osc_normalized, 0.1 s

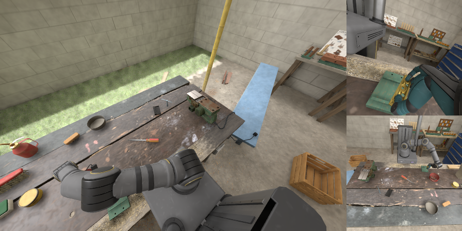R 236 339 874, -15 -40 -90, -94 34 0, 26, tips 15 13 91, 13 66 91, 6 37 53. Base. Head -38 52. Camera -1 113 1559, 49 -39 -78, -62 -78 0

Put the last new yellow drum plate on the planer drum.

[0.034, -0.010, 0.006, 0.000, 0.000, -0.109, 0.72, 0.000, 0.000, 0.000, 0.000, 0.000, 0.000, 0.000, 0.000, 0.000, 0.000, 0.000, 0.000, 0.000, 0.000]
